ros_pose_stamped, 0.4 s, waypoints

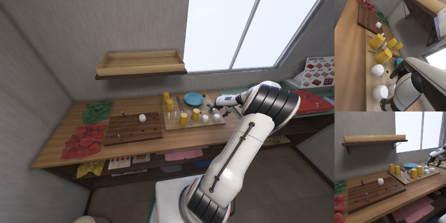R 584 -344 957, 18 -9 -98, 63 77 4, 50, tips 21 18 177, 21 115 178, 9 62 105, -14 57 93, -31 56 84. Base. Head -8 45. Camera 23 142 1591, 70 -10 -70, -14 -99 0
pose: {position: {x: 0.5842, y: -0.3442, z: 0.9567}, orientation: {x: 0.337, y: 0.936, z: -0.013, w: 0.103}}
gripper: {position: 0.0498}
thumb: {thumb_x: 0.0208, thumb_y: 0.0176, thumb_z: 0.1765}
index: {index_x: 0.0211, index_y: 0.1151, index_z: 0.1783}
middle: {middle_x: 0.0088, middle_y: 0.0623, middle_z: 0.1050}
ring: {ring_x: -0.0138, ring_y: 0.0573, ring_z: 0.0934}
little: {little_x: -0.0306, little_y: 0.0560, little_z: 0.0843}
base: {forward: 0.0000, left: 0.0000, turn_left: 0.000}
head: {pan: -0.141, tilt: 0.780}

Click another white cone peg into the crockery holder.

pose: {position: {x: 0.5877, y: -0.3551, z: 0.9459}, orientation: {x: 0.341, y: 0.934, z: -0.019, w: 0.106}}
thumb: {thumb_x: 0.0209, thumb_y: 0.0177, thumb_z: 0.1765}
index: {index_x: 0.0211, index_y: 0.1153, index_z: 0.1783}
middle: {middle_x: 0.0088, middle_y: 0.0625, middle_z: 0.1043}
ring: {ring_x: -0.0138, ring_y: 0.0573, ring_z: 0.0935}
little: {little_x: -0.0304, little_y: 0.0560, little_z: 0.0844}
base: {forward: -0.0001, left: -0.0001, turn_left: 0.000}
